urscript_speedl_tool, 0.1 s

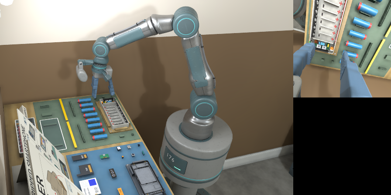R -133 886 1315, -7 100 -3, -92 -8 -38, 71. Base. Camera 958, 7 55 83, 99 -13 0

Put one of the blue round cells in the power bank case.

speedl(in_tool([-0.113, 0.109, 0.012, -0.07, -0.03, 0.00]), a=5)
rq_move(53)
set_base([0.000, 0.000, 0.00])
